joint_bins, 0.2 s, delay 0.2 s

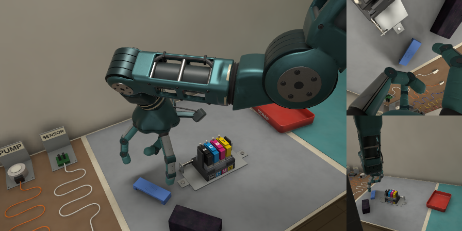R joints -63 20 72 -30 -102 -76, 287 344 84, -12 10 -99, -71 69 16, 95, tips 0 30 105, 60 35 152, -59 34 153. Torso joints 823. Base. Camera -177 354 541, 80 -10 -59, -17 -98 -7

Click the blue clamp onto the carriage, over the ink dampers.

128 129 123 128 132 130 165 128 128 129 128 128 128 128 128 128 128 128 128 128
